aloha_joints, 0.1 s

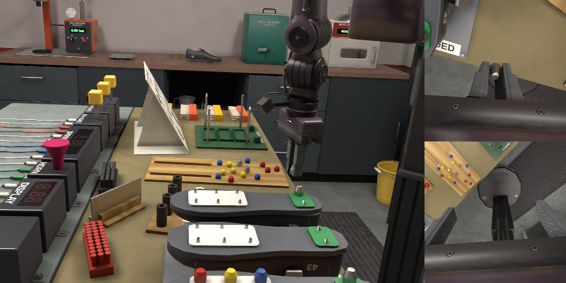R joints 148 11 -101 98 -84 56 174, 376 23 589, 0 0 -100, 0 -100 0, 110. L joints -6 121 -84 129 2 -8 145, 92 474 154, 0 0 -100, 79 -62 0, 16. Torso joints 938. Base. Camera -239 1269 487, 54 -78 -32, -81 -58 5
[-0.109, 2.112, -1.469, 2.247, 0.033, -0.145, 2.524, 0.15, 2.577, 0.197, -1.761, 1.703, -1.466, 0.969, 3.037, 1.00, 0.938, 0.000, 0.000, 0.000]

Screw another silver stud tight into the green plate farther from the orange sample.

[-0.101, 2.174, -1.593, 2.178, 0.134, -0.016, 2.535, 0.00, 2.577, 0.197, -1.761, 1.703, -1.466, 0.969, 3.037, 1.00, 0.938, 0.000, 0.000, 0.000]
